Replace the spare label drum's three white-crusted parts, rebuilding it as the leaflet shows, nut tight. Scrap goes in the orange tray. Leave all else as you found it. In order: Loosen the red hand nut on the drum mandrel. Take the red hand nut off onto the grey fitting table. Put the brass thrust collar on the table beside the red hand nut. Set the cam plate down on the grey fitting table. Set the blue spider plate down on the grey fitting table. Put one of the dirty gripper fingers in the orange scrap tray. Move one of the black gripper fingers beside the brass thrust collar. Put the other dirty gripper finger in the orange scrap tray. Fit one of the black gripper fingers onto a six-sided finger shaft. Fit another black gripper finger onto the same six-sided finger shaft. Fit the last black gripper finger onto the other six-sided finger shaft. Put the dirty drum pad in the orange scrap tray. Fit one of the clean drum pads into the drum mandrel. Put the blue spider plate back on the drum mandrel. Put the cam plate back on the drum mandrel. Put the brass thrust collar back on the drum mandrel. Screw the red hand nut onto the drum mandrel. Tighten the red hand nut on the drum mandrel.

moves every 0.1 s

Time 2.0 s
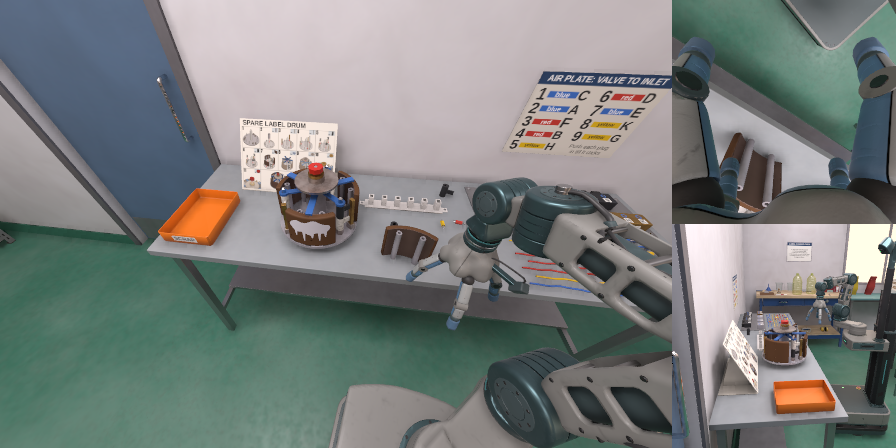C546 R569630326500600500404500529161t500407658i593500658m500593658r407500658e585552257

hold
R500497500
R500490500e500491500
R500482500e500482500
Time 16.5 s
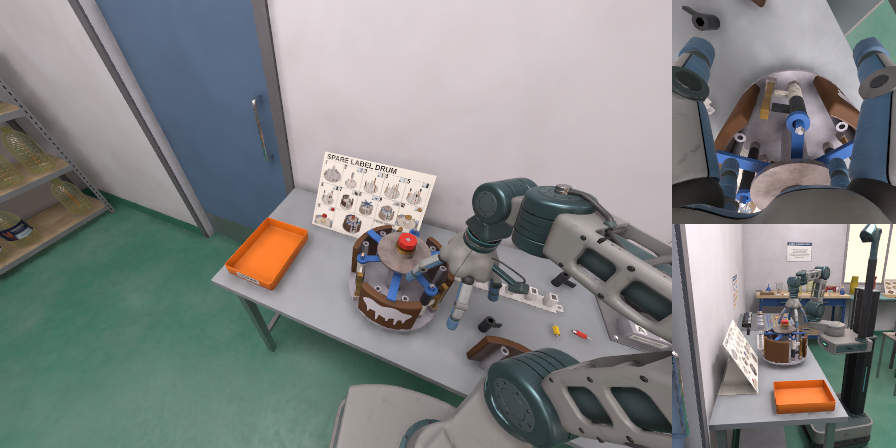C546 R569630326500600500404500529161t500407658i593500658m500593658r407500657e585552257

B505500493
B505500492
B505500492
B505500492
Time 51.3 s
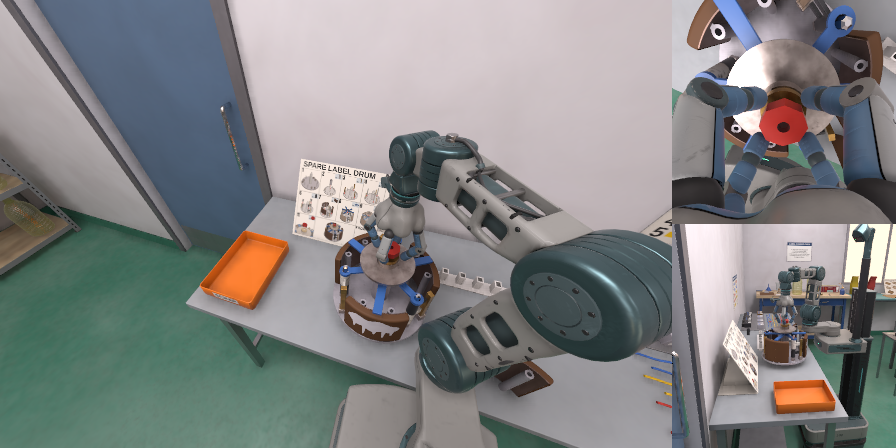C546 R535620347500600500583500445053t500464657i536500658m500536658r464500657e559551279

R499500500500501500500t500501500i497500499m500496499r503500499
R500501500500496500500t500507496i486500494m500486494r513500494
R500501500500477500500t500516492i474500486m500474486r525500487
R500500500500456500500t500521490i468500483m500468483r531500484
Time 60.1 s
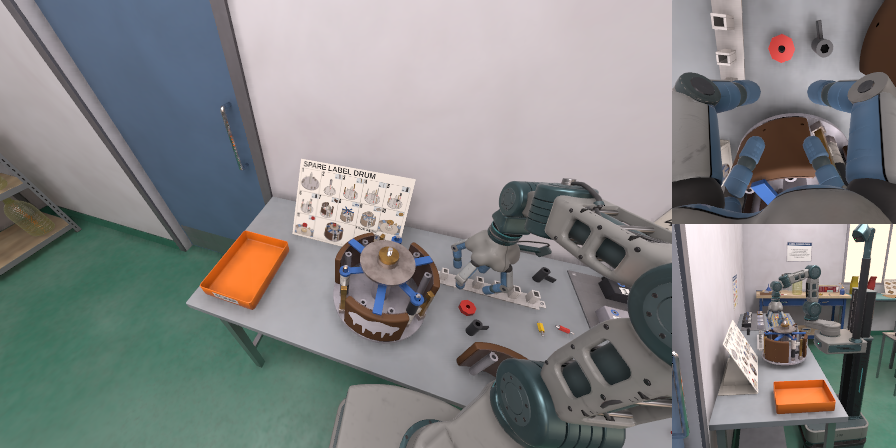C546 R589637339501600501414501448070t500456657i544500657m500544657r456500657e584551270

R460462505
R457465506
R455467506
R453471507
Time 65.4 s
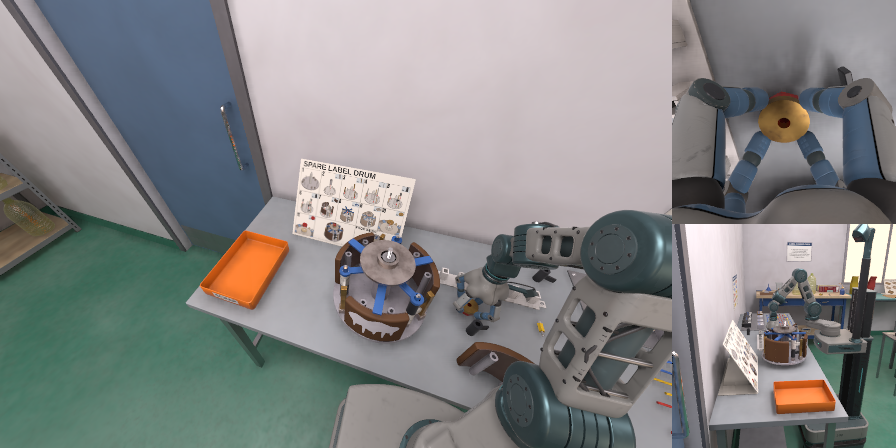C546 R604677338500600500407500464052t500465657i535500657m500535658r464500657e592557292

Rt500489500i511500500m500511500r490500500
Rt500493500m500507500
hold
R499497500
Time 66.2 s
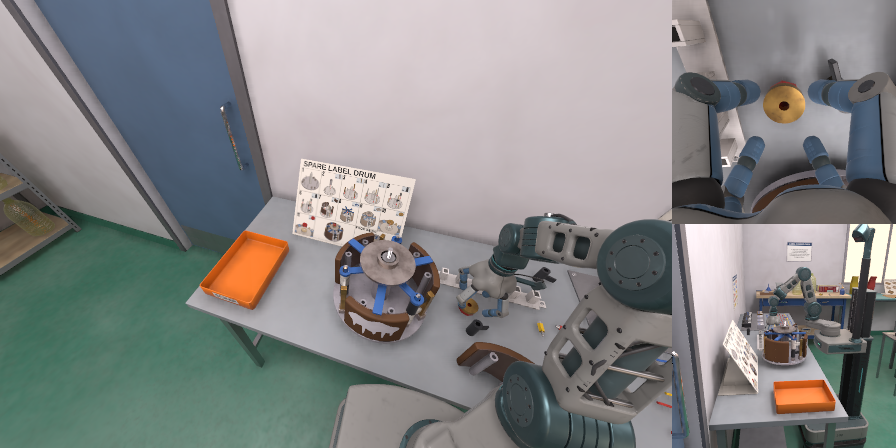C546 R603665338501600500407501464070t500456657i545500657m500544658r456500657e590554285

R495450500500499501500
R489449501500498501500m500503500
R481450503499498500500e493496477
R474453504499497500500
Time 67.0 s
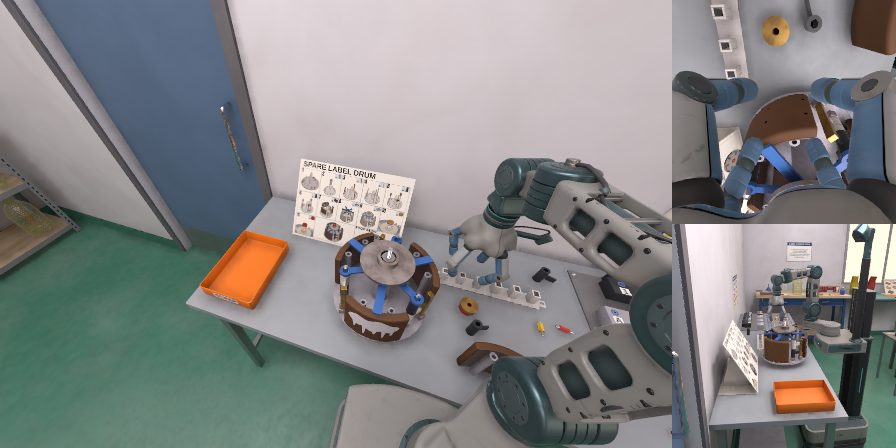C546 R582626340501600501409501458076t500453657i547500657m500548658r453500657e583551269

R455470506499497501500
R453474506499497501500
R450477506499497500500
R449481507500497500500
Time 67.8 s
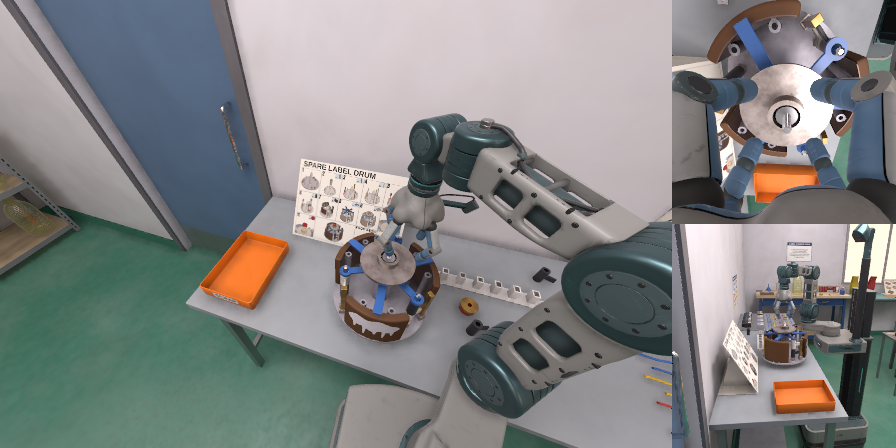C546 R543613345500600500413500451076t500453657i547500657m500548658r453500657e573551280

R474520503500497500500
R485525502
R494527501500499501500
R499525500t500509500i491500500m500490500r509500500
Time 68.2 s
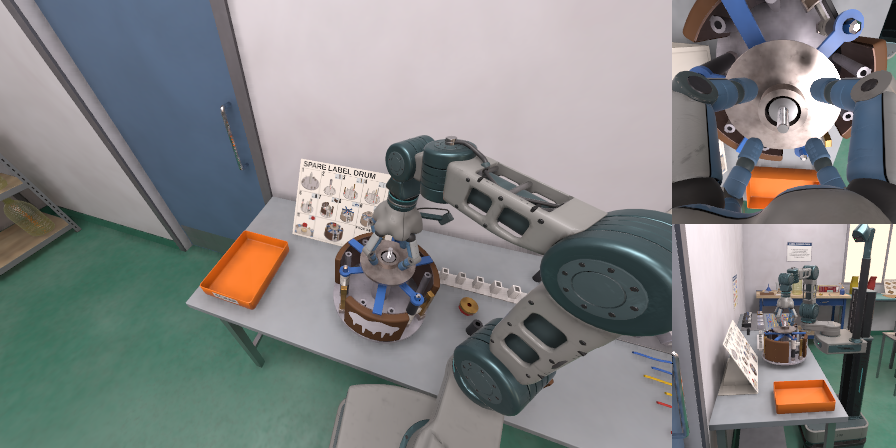C546 R535624347500600500414500448076t500453657i547500657m500548658r453500657e570551284

R501519500t500512500i489500500m500488500r512500500
R501511500t500512500i489500500m500488500r512500500
Rt500511500i489500500m500488500r512500500
R500501500t500502500i496500500m500495500r505500500
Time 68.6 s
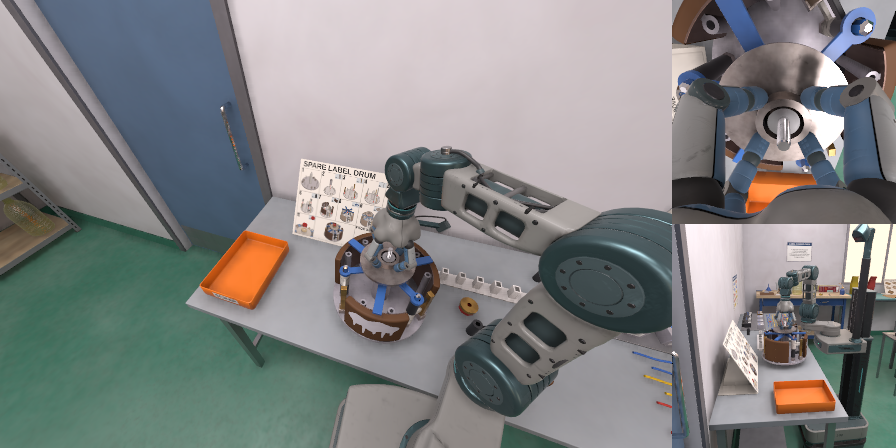C546 R535628347500600500414500448051t500465658i535500657m500535658r465500658e570551285

Rt500499500i500500501m500499500r499500500
Rt500507497i492500497m500490496r510500496
R500497500t500516494i480500492m500479491r522500491
R500489500t500523491i470500486m500469485r532500485
R500478500
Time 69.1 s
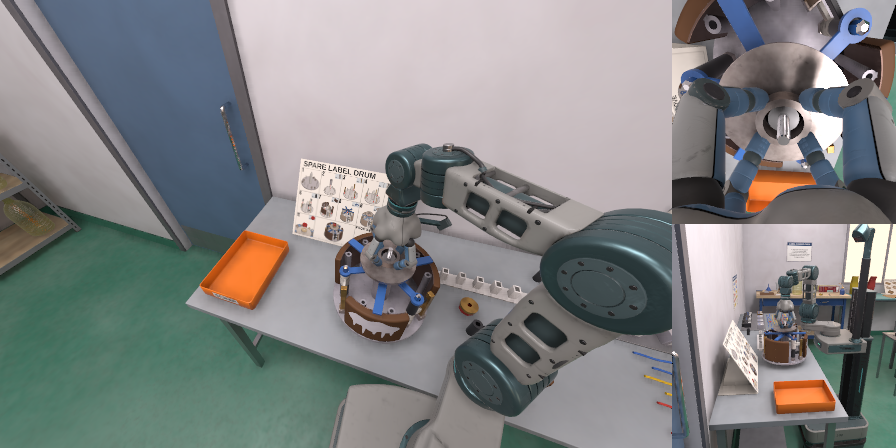C546 R535626346500600500414500448048t500466657i533500657m500533657r466500657e570551284

R500466500
R500462500
R500468500
R499476502
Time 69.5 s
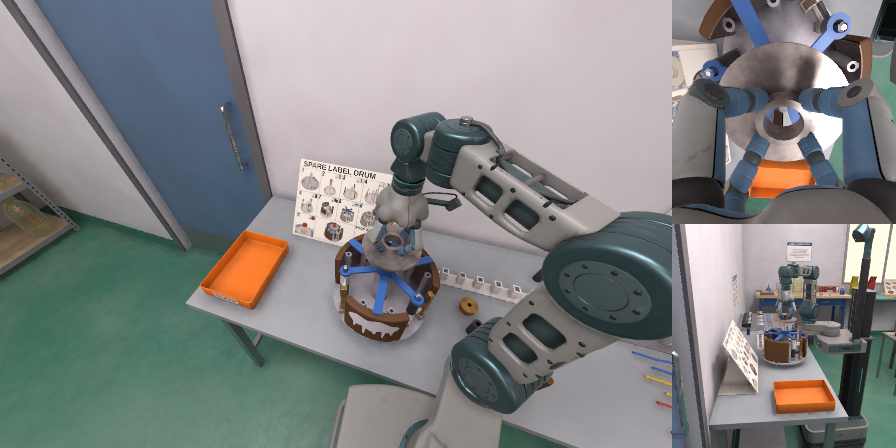C546 R535611347500600500414500448048t500466657i533500657m500533657r466500657e570551283

R498485508
R496492517
R493496529
R488498540
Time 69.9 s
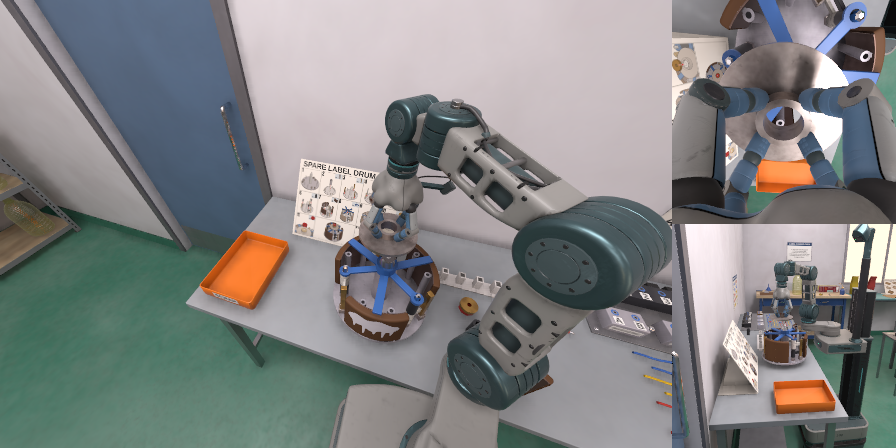C546 R533608354500600500414500448048t500466657i533500657m500533657r466500657e565551290

R483500546e468504538
R478503547e462506539
R471507544e460508537
R466511539e455509532
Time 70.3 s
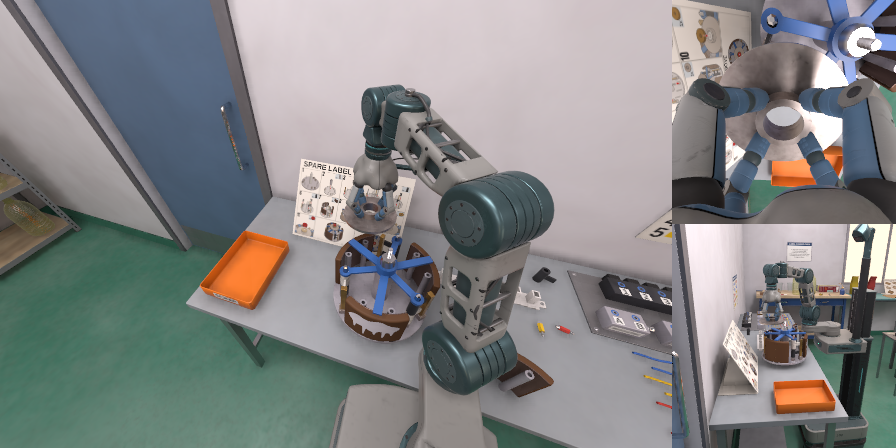C546 R523611376500600499414500448048t500466657i533500657m500533657r466500657e550554307

R461515532e457510528
R457519524e465512524
R456523517e471512519
R456526510e473511514
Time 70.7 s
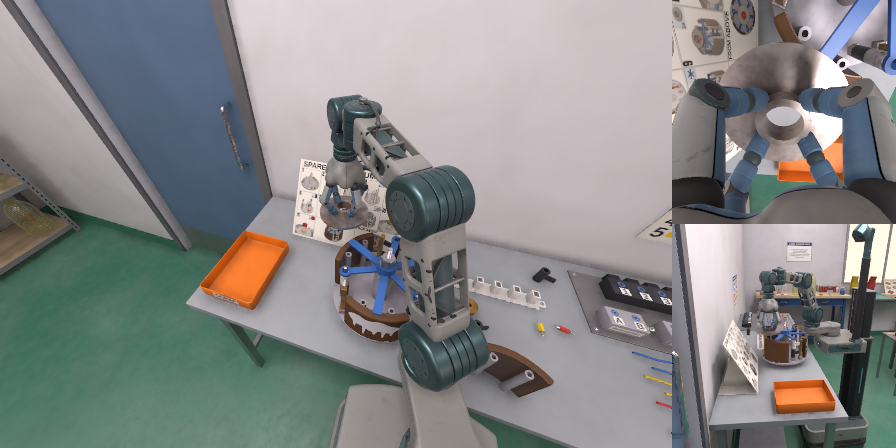C546 R504619386500600499414500448048t500466657i533500657m500533657r466500657e534560319

R455529504
R457532499
R461535495
R465539493
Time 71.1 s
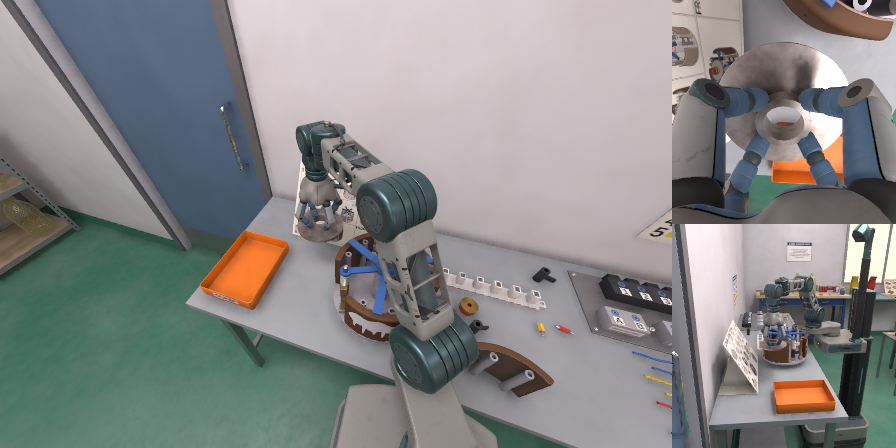C546 R487634385500600499414500448048t500466657i533500657m500533657r466500657e524564323

R469542493
R475545493
R482547494
R488548495
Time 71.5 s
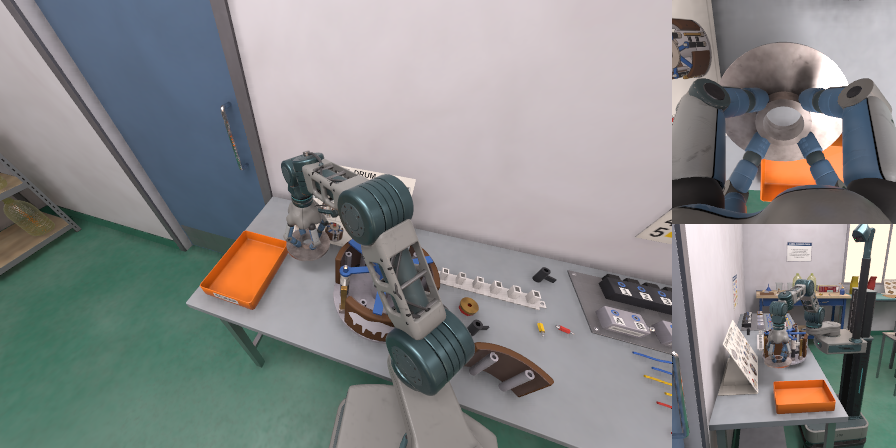C546 R477655383500600500414500448048t500466657i533500657m500533657r466500657e517568325

R494547497
R498543498
R500537499
R500528499
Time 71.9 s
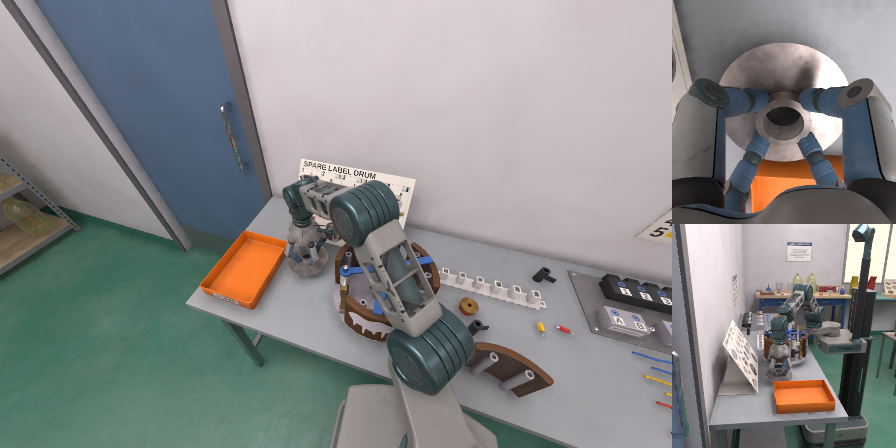C546 R476673382500600500414500448048t500466657i533500657m500533657r466500657e513574330

R501518499
R501511500
R501509500
R500507500t500512496i482499493m499481493r519499493
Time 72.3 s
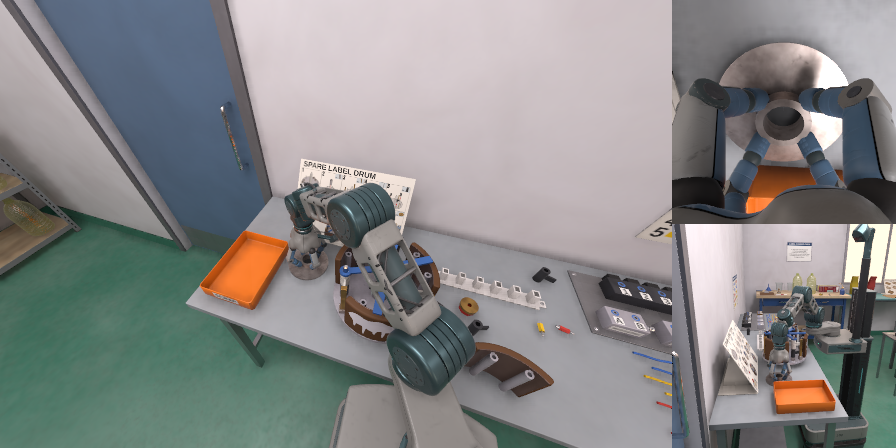C546 R476679382500600500414500448048t500466657i533500657m500533657r466500657e512577331

R500503500t500502499i497500499m500497499r503500499
Rt500498500i502500500m500502500r498500500
R501500500500499500500t500496500i504500500m500504500r496500500
Rt500493500i508500500m500508500r493500500
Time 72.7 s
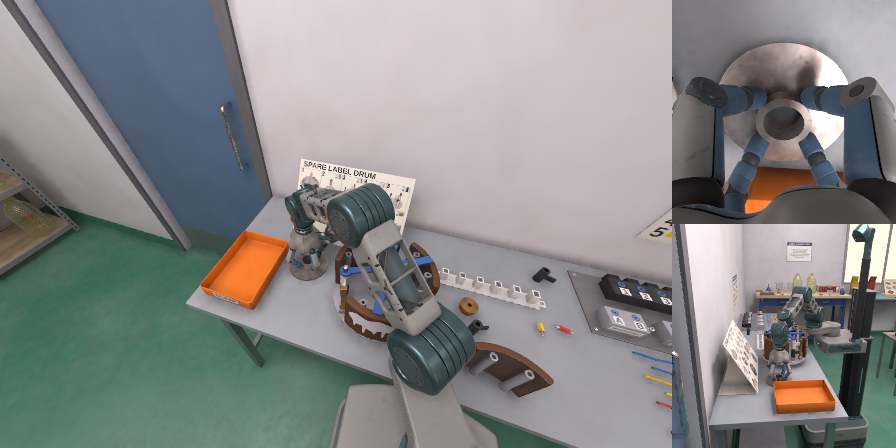C546 R476679383500600500415500447055t500463657i536500657m500537658r463500657e512577332

Rt500488500i513500500m500514500r487500500
Rt500491500i510500500m500510500r490500500
Rr494500500
R500499500
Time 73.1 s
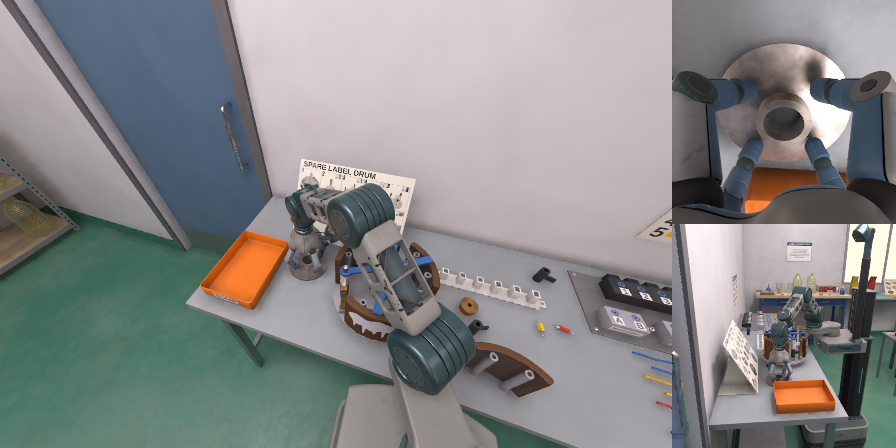C546 R476679383500600500415500447075t500453657i547500657m500547658r453500658e512577332

R500493500
R500484500
R501470499
R503459498
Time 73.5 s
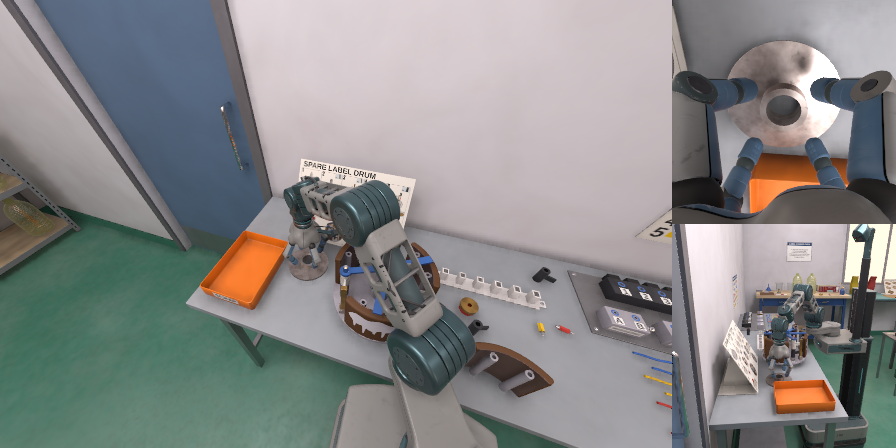C546 R476670382500600500415500447076t500453657i548500657m500548658r453500658e513574330

R507452495
R512450493
R518450490
R522452487
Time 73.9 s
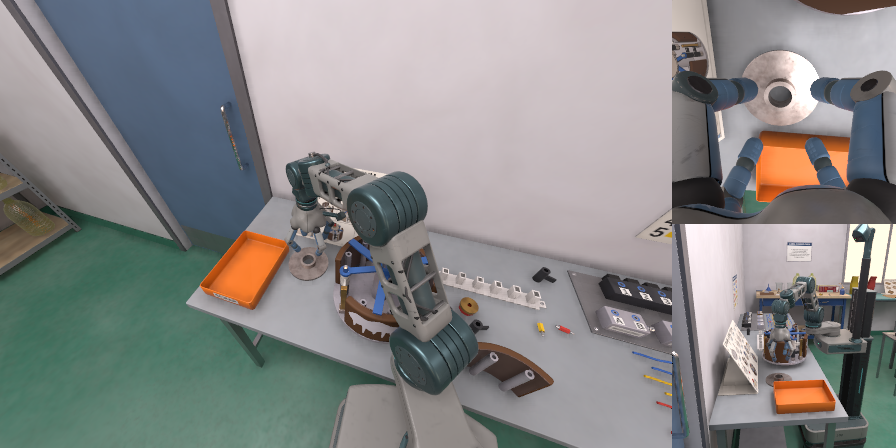C546 R482649379500600501415500448076t500453657i548500657m500548658r453500658e520565322

R525454484
R528456483
R530458482
R533460481
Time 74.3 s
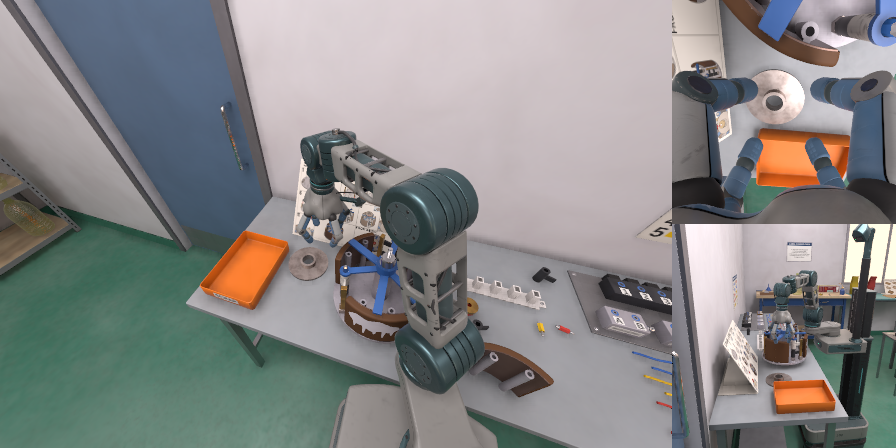C546 R494630371499600501415500448076t500453657i548500657m500548658r453500658e531557312

R534463479
R536465478
R538467477
R540470476
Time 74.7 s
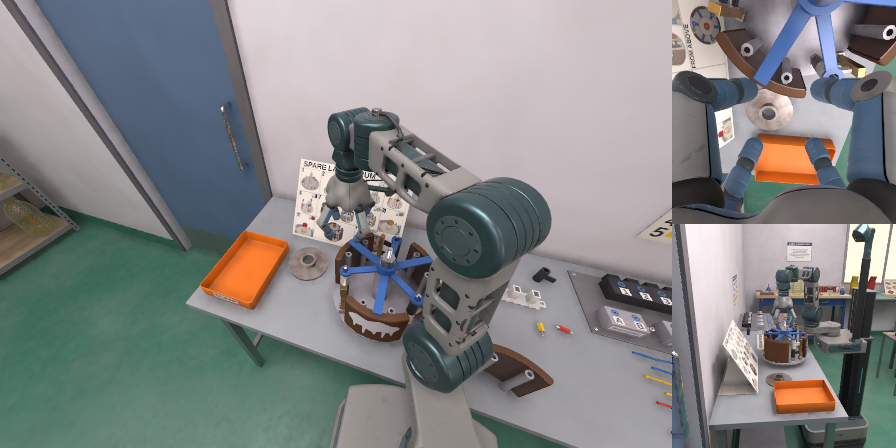C546 R510615362499600501415500448076t500453657i548500657m500548658r453500658e543552299

R542476475
R543481474499501499500
R540491476
R536502479
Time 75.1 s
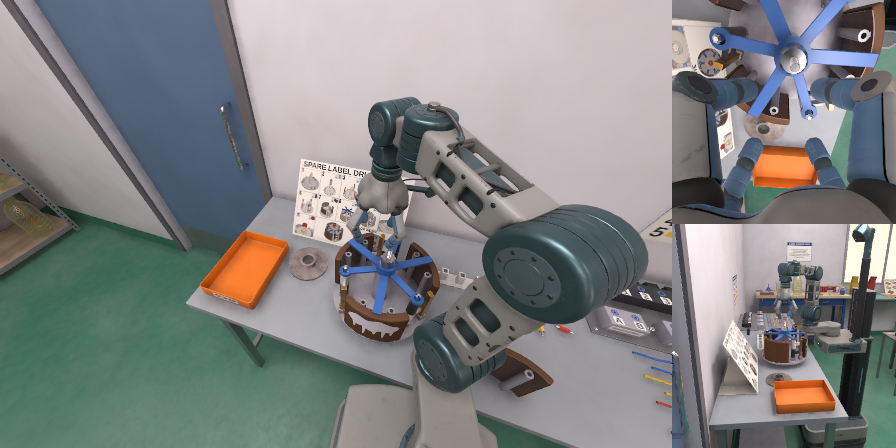C546 R527609351500600501414500448076t500453657i548500657m500548658r453500658e555551286

R528515484
R520526488
R511537493
R505544497
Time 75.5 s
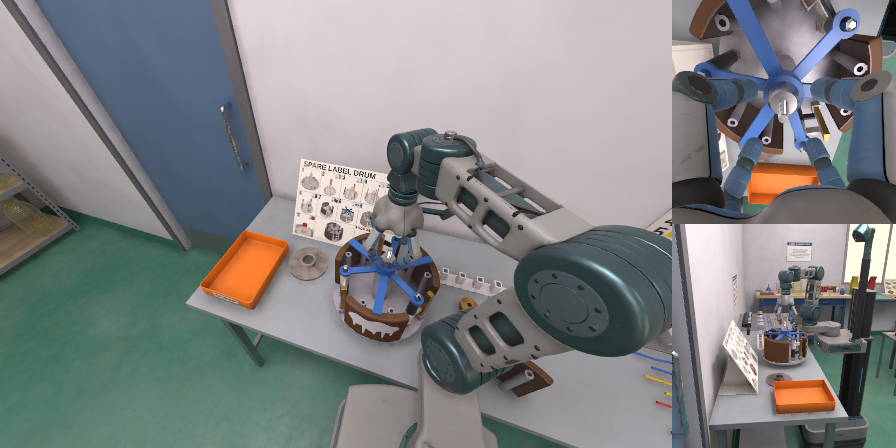C546 R535622347500600500414500448076t500453657i548500657m500548658r453500658e561551280

R502541499
R501533499t500503500i497500500m500496500r504500500
R500522500t500512500i488500500m500488500r512500500
R500514500m500488500r512500500
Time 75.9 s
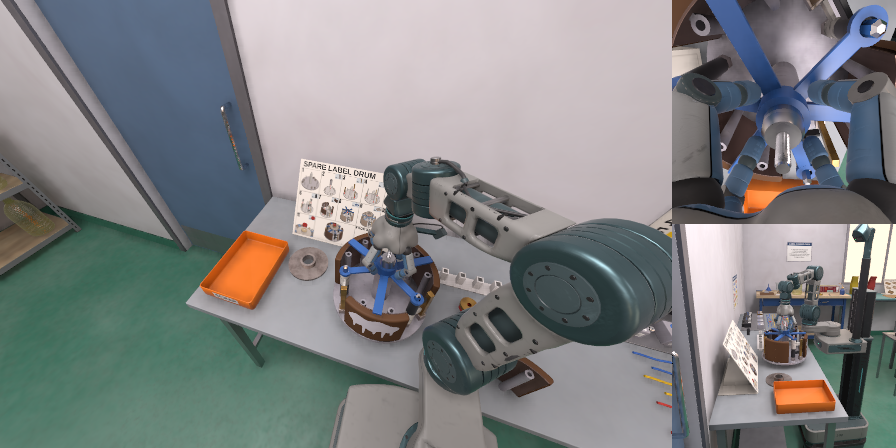C546 R535634347500600500414500448063t500460657i542500657m500541658r459500658e561551282

R500507500t500512500i489500500m500488500r512500500
Rt500501500i498500500m500497500r503500500
R500500500t500507498i490500497m500489496r511500496
Rt500515494i479500491m500478490r523500490
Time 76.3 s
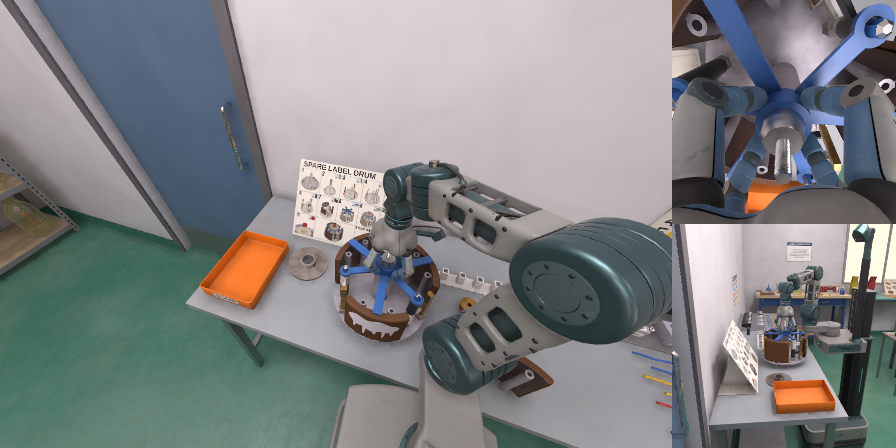C546 R535636347500600500414500448050t500465657i535500657m500534657r465500657e560551282

Rt500522490i469500485m500469484r532500484
R500492500m500470485
R500482500t500520491
R500472500i472500487
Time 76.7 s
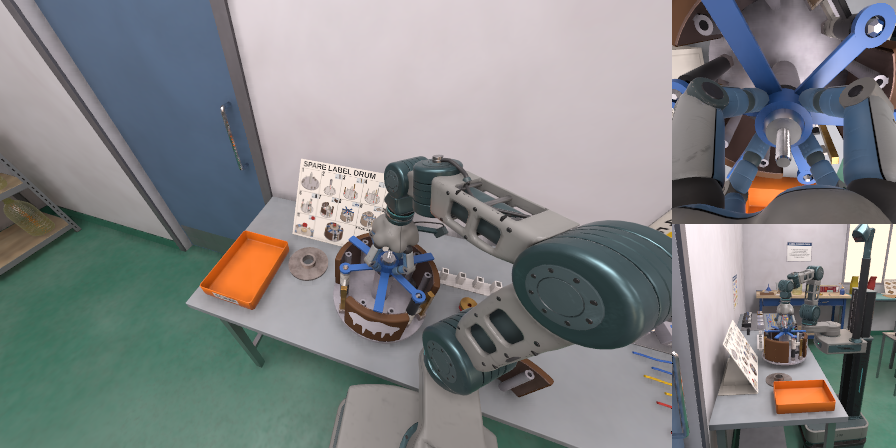C546 R535631346500600500414500448048t500466656i533500656m500533656r467500657e561551281

R500464500t500519492
R500457500
R499453500
R497452499
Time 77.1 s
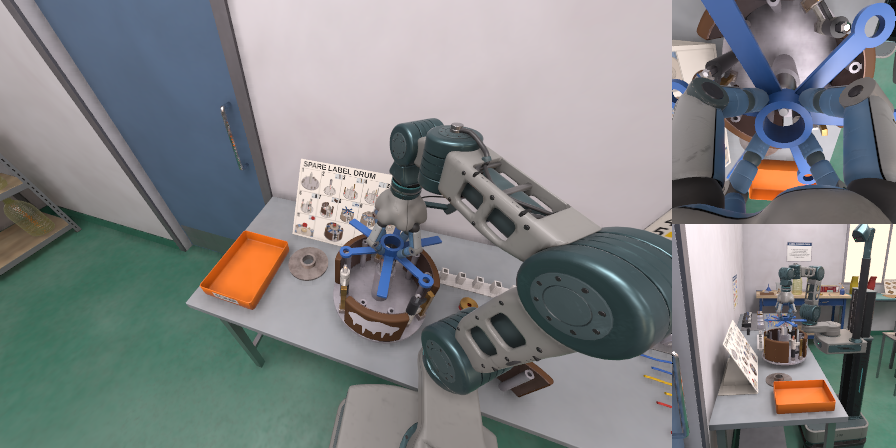C546 R535612347500600500414500448048t500466656i534500656m500533656r467500657e561551279

R494453499
R489461497500504500500
R483471496500508500500
R474480493499513500500
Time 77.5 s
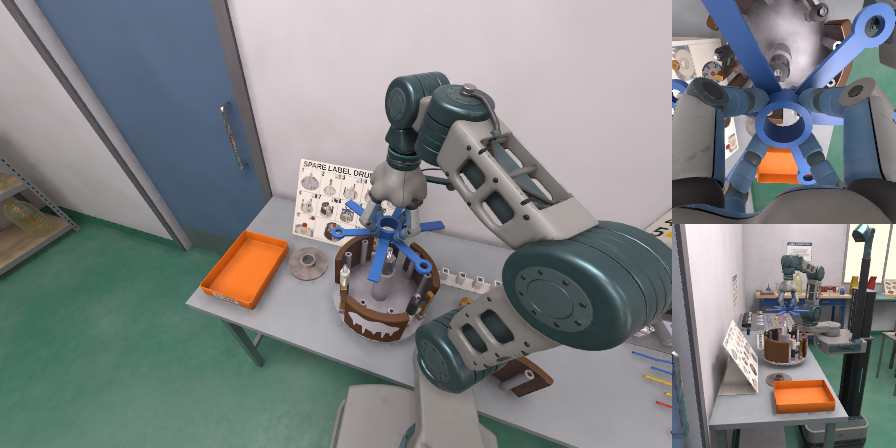C546 R530598345500600501412500453048t500466656i534500656m500533656r467500657e558551281

R467487491499517500500
R461494490500519500500e480500502
R459501489500518500500e479500501
R458508489500518500500
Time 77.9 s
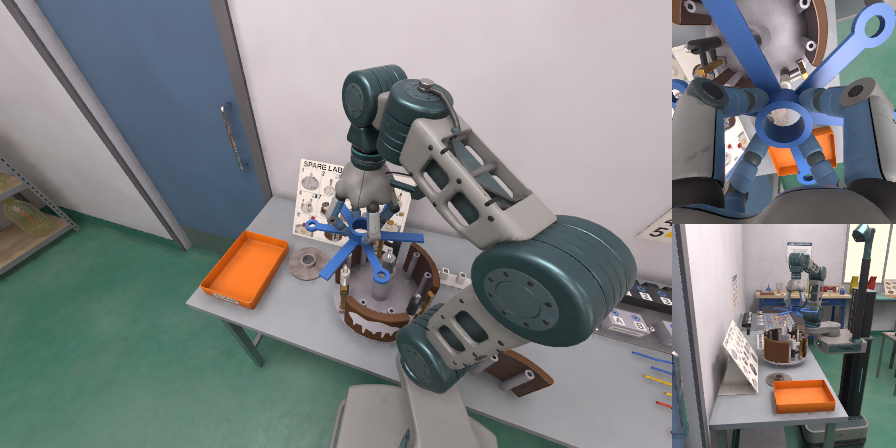C546 R512596341500600500402500482048t500466656i534500656m500533656r467500657e550551282

R458512489500519500500
R457516489500519500500
R457520488500519501500
R458523489500519501500
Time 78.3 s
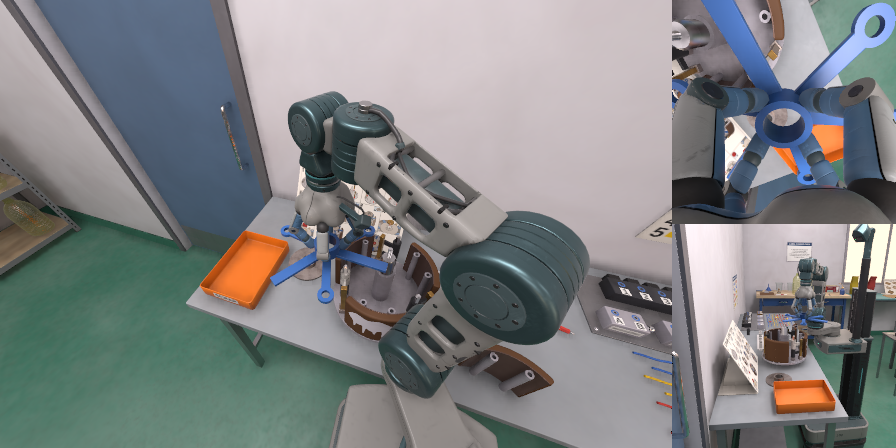C546 R493604336500600500401500511048t500466656i534500656m500533656r467500657e542551283

R459525489500518501500
R460528489500518500500
R462530489500519500500
R466532491500519501500
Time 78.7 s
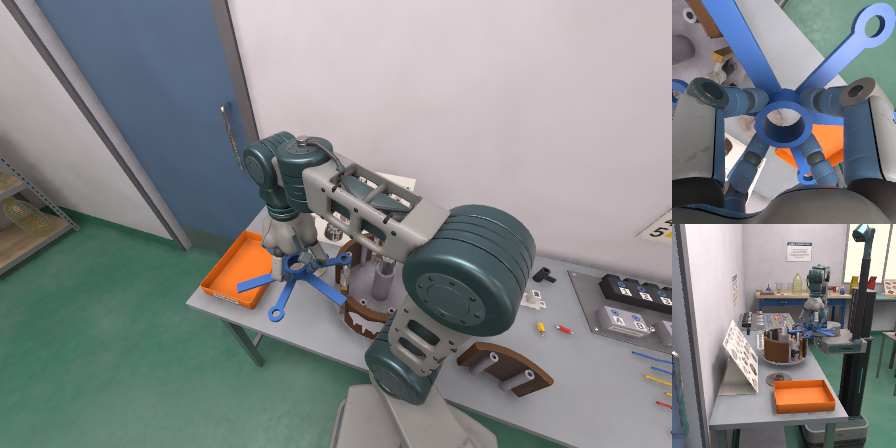C546 R478615332501600500406501535048t500466656i534500656m500533656r467500657e532551285

R469534492500518501500
R475536493500518501500
R481536495501517500500
R490531498501513500500
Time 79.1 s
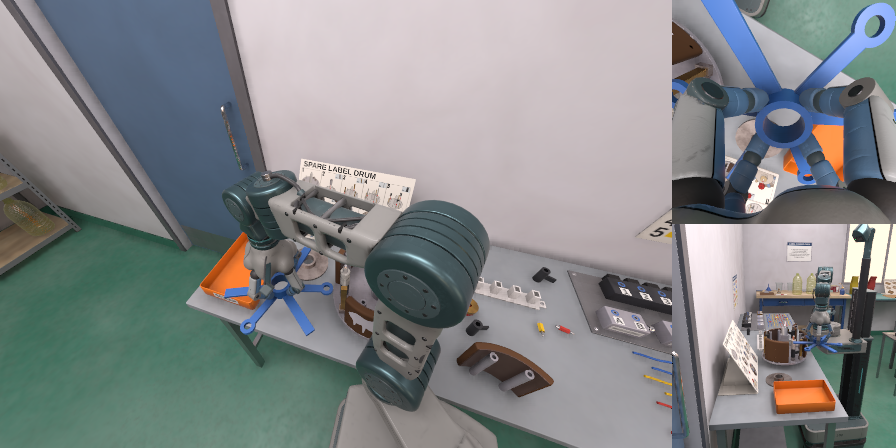C546 R466632329501600500420501560048t500466656i534500656m500533656r467500657e523551287

R496526499500508501500
R500529500
R501536500
R500541500
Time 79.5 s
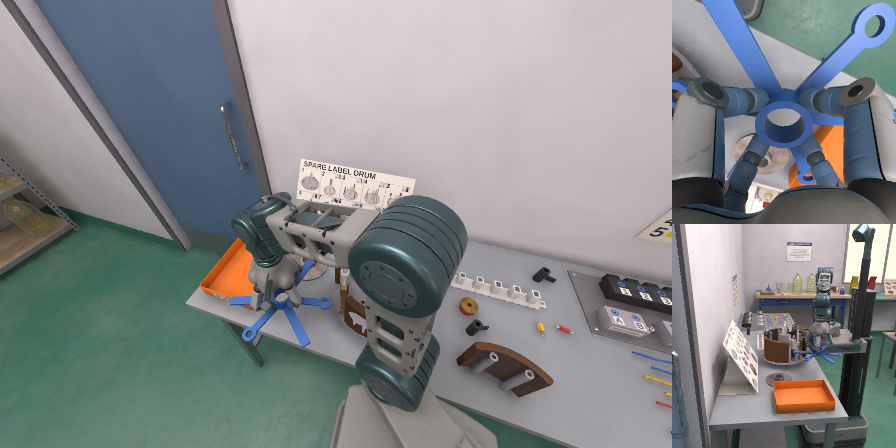C546 R466644329500600500423500564048t500466656i534500656m500533656r467500657e519552289

R500543500
R501544500
R501544500
R501540500
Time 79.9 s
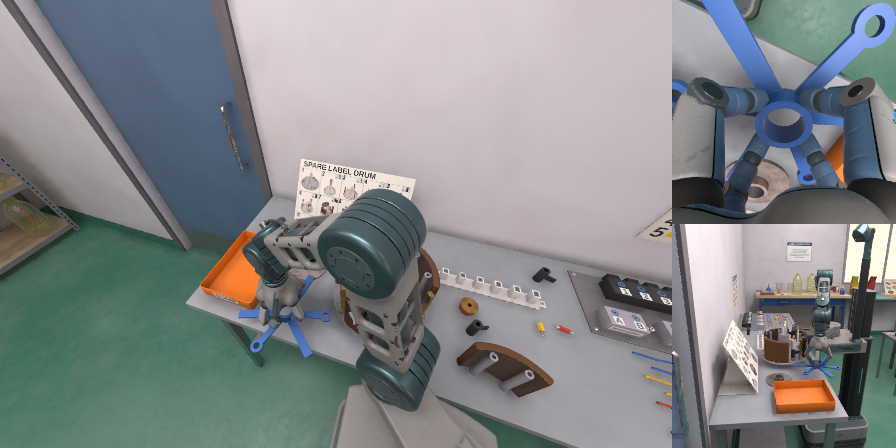C546 R466666329501600500423501564048t500466656i534500656m500533656r467500657e511554295

R501536500
R501526500i472499487r530499486
R501517500i472499487r530499486
R501511500i472499487r530499486
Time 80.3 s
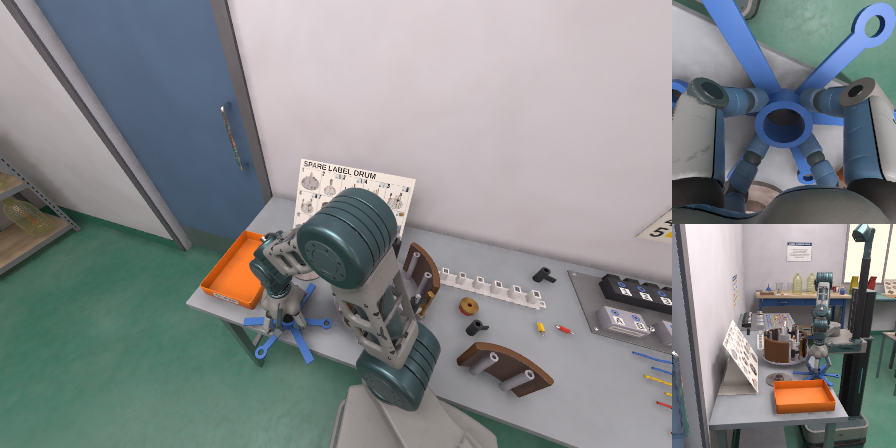C546 R466677329500600500423500564048t500466656i534500656m500533656r467500657e504557300

R500509500t500516493i475499489m500475488r526499488
R500506500t500507497i489500496m500489496r511500496
Rt500499500i501500500m500501500r499500500
Rt500497500i503500500m500503500r497500500
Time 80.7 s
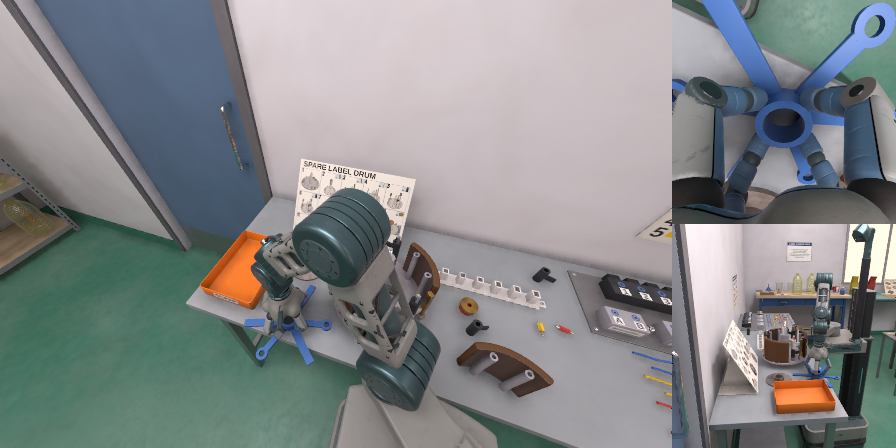C546 R466679329500600500423500564050t500465656i534500656m500534657r466500657e502558302

Rt500496500i505500500m500504500r496500500
Rt500489500i512500500m500512500r488500500
Rt500490501i511500501
Ri508500501
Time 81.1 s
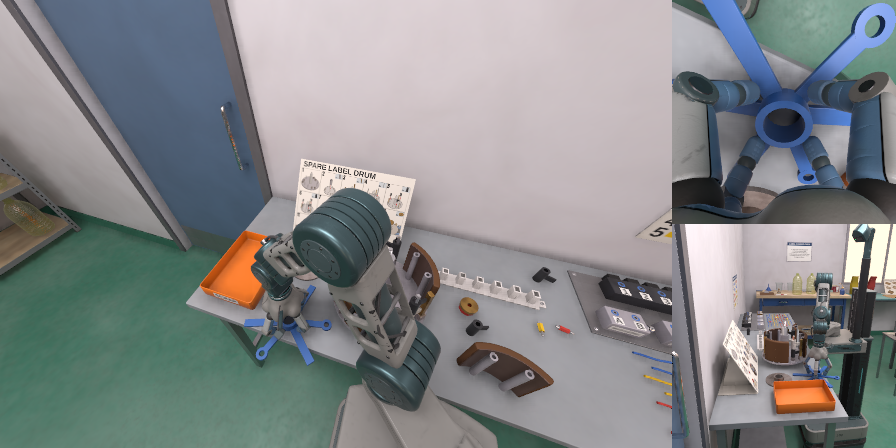C546 R466679329500600500423500564072t500454657i545500657m500545657r455500657e503558302

hold
R500493500
R500484500
R501471500
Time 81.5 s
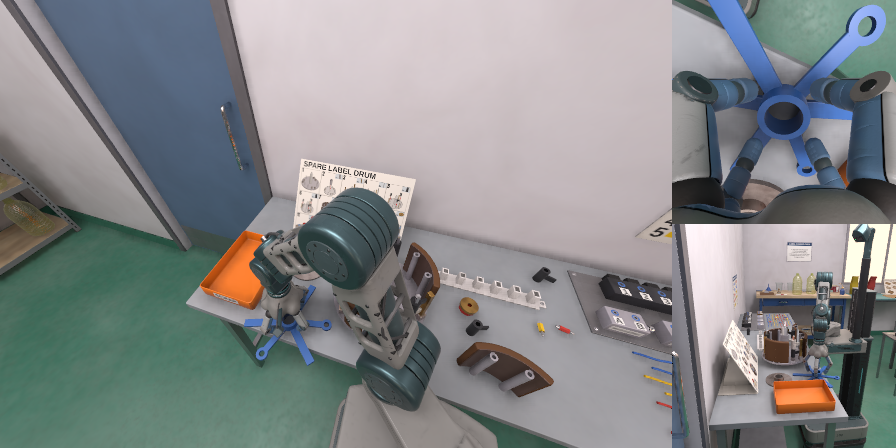C546 R466675329500600500423500564075t500453657i547500657m500547657r453500657e505557300

R501460501t500503500i497500500m500497500r503500500
R503452502500501500500t500512500i488500500m500489500r511500500
R505449502
R509448503t500512500i488500500m500489500r511500500e525493481
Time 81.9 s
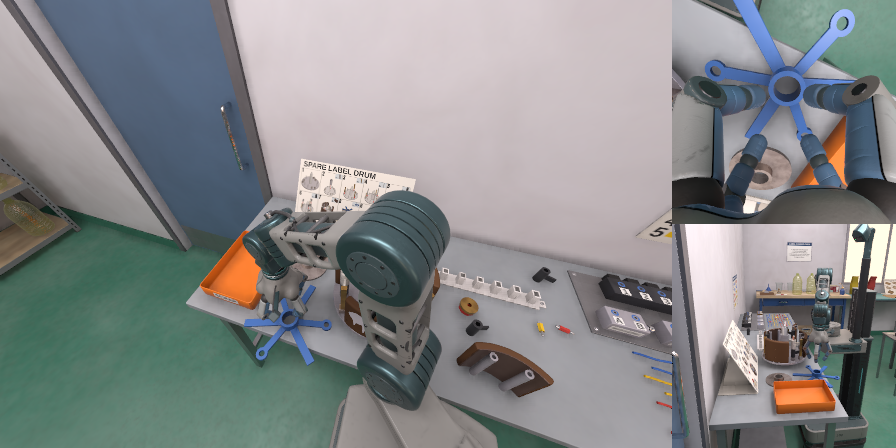C546 R467654329499600501424499565055t500464657i537500657m500538657r462500657e516552293

R513449505500501499500t500505500i495500500m500490500r510500500
R519451508500502499500t500505500i495500500m500496500r504500500
R525454511499502499500t500503500i496500500m500496500r504500500
R533461513499502500500t500501500i498500500m500499500r501500500
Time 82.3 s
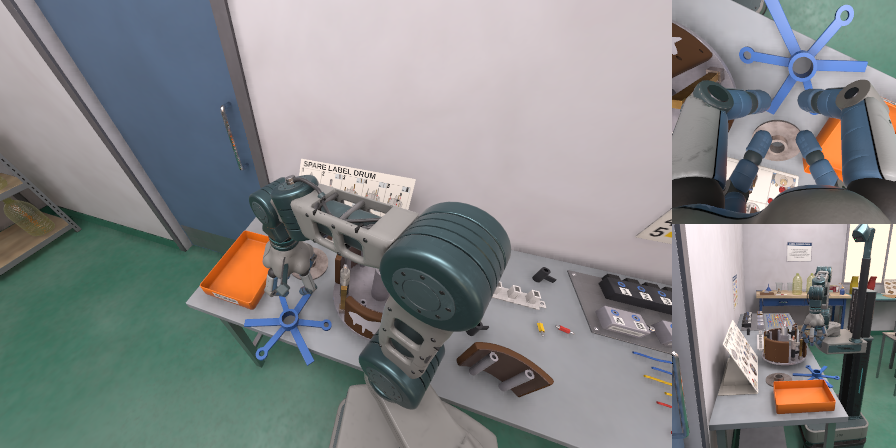C546 R476633333500600500425499566043t500470657i531500657m500532657r468500657e527551286

R538468515499502499500t500505498i491500497m500492497r509500497
R544478518500502499500t500501500i498500500m500499500r501500500
R547489519500503499500t500505498i493500497m500494498r506500498
R546503518499503499500t500498501i502500501m500502502r498500502
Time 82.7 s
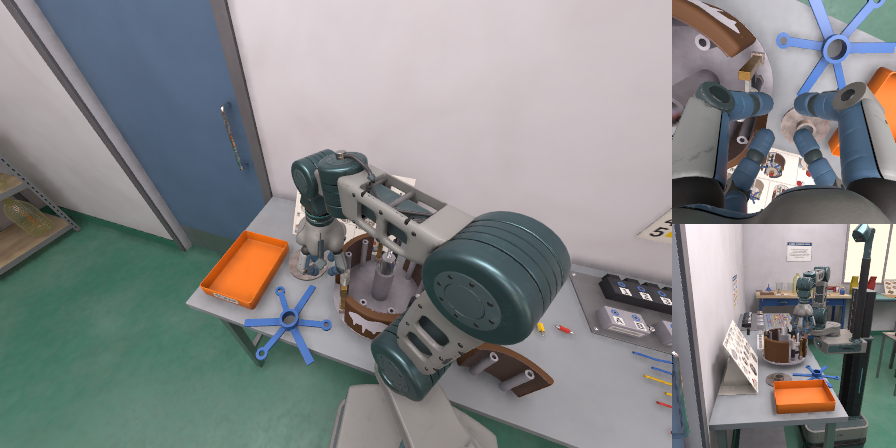C546 R495626340500600500428500569035t500473656i526500656m500527656r473500656e537551283

R541513516500503500500t500501500i498500500m500499500r502500500
R530522512500503500500t500497502i504500502m500503502r497500502
R519526507
R509527504500501499500r498500501
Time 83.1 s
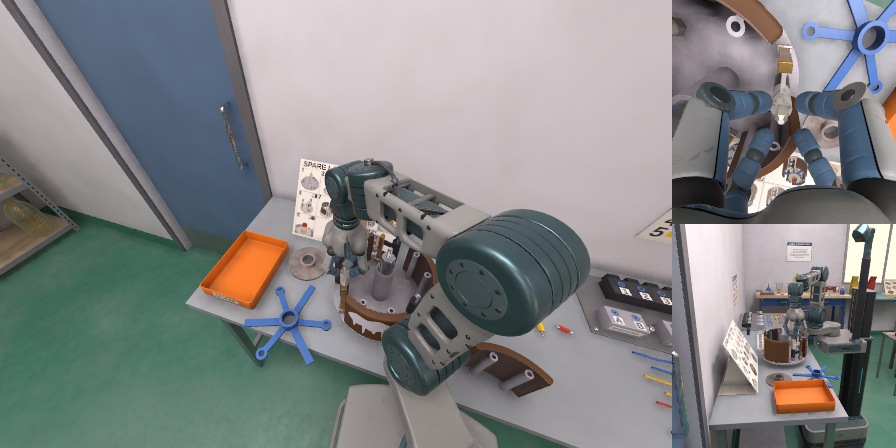C546 R506634345499600500430500571039t500471658i528500657m500529657r471500657e541551284

R503526501t500504500i497500500m500497500r503500500
R500521500t500513500i488500500m500488500r512500500
R500514500t500513500m500488500r512500500
R500507500t500506499i489500500m500488500r511500500
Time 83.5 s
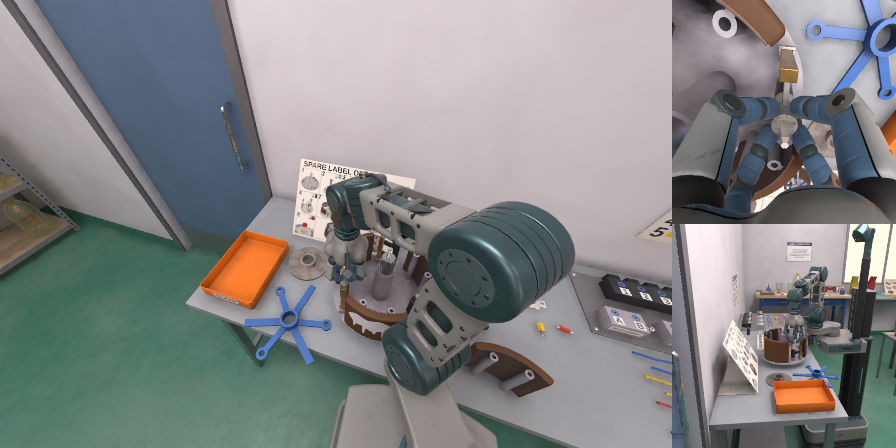C546 R507643345500600500430500572022t500481659i521500658m500521658r479500658e540551287

Rt500503499i498500499m500498499r503500499
Rt500508496i489500494m500489494r511500494
Rt500514493i481500489m500482489r519500489
Rt500516492i477500487m500477487r523500487
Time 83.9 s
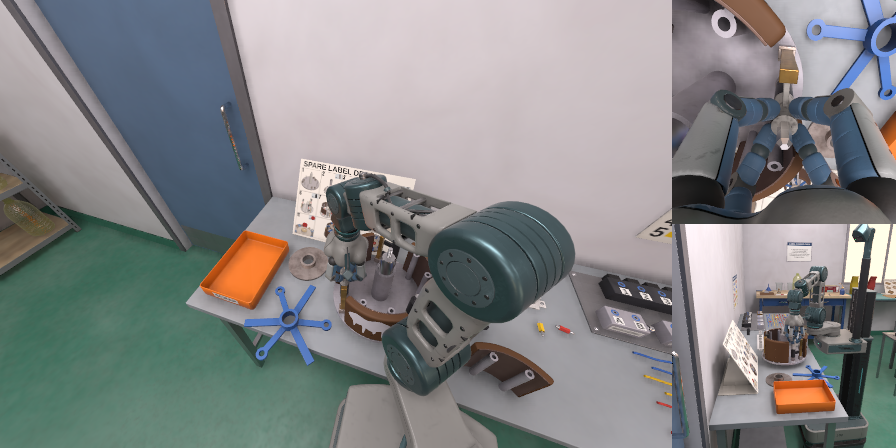C546 R507643345500600500430500572020t500482657i520500657m500520657r480500658e540551287

R500494500
R500485500t500515492
R500474500
R500466500
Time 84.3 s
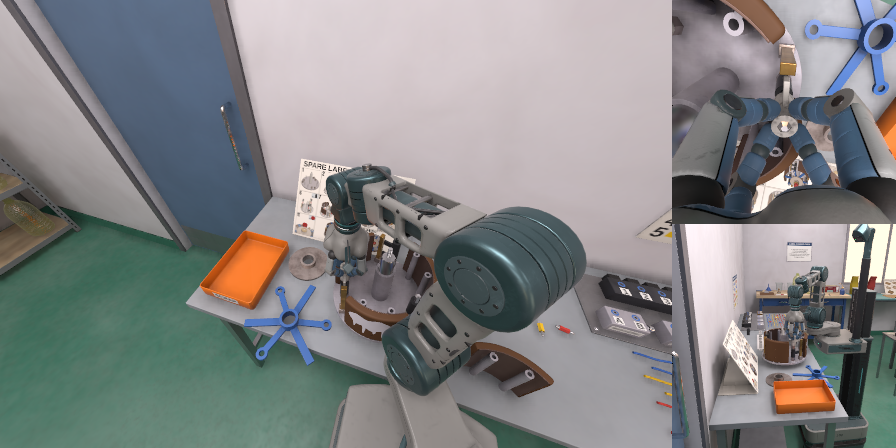C546 R507635345500600500430500572019t500482657i520500657m500520657r480500657e541551285

R500462500
R500462500
R500468500
R500475500500501500500
